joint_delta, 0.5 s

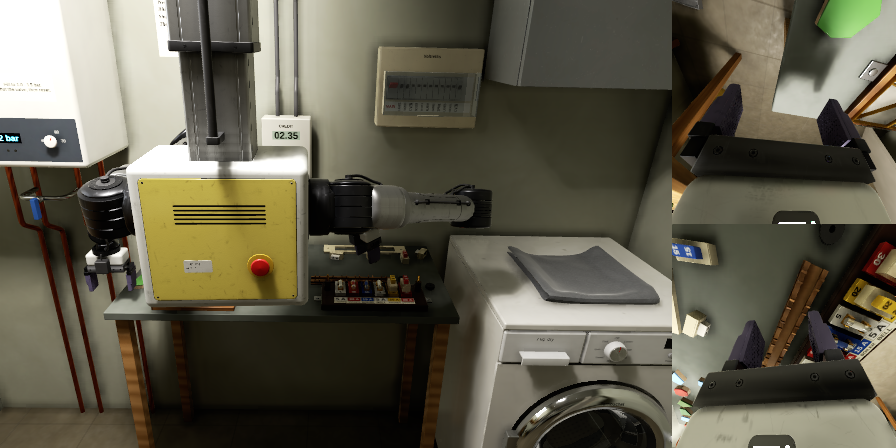R joints 69 64 -87 121 -118 87 -60, 435 -338 92, 13 -19 -97, -88 -48 -2, 56. L joints 100 -17 133 128 -71 -53 -114, 327 395 55, 0 0 -100, 0 -100 0, 94. Torso joints 409. Base. Camera -829 -147 698, 93 -7 -37, -6 -100 2

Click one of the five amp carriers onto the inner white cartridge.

R525404477433408489345500 B500500500
